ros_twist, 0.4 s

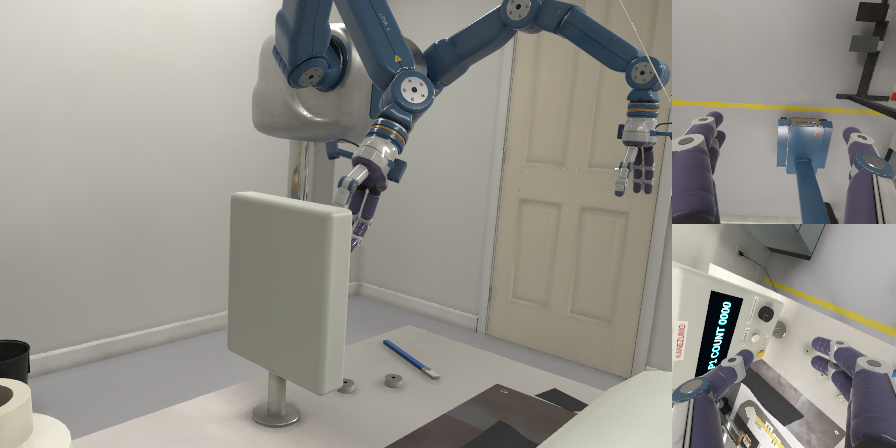R 498 -502 993, 0 -57 -82, -44 74 -52, 64, tips 0 -42 146, 12 38 147, -12 38 147. L 659 225 1045, 0 0 -100, 0 -100 0, 126, tips 0 75 145, 12 -74 147, -12 -74 147. Camera 1045 -1087 1134, -68 72 -16, 72 69 5

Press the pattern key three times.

right_twist: {linear: {x: 0.091, y: -0.046, z: -0.041}, angular: {x: -0.54, y: 0.05, z: 0.43}}
right_gripper: {position: 0.048}
right_thumb: {thumb_x: 0.000, thumb_y: 0.015, thumb_z: 0.001}
right_index: {index_x: 0.000, index_y: 0.006, index_z: 0.000}
right_middle: {middle_x: 0.000, middle_y: 0.006, middle_z: 0.000}
left_twist: {linear: {x: 0.000, y: 0.000, z: 0.000}, angular: {x: 0.00, y: 0.00, z: 0.00}}
left_gripper: {position: 0.126}
left_thumb: {thumb_x: 0.000, thumb_y: 0.000, thumb_z: 0.000}
left_index: {index_x: 0.000, index_y: 0.000, index_z: 0.000}
left_middle: {middle_x: 0.000, middle_y: 0.000, middle_z: 0.000}
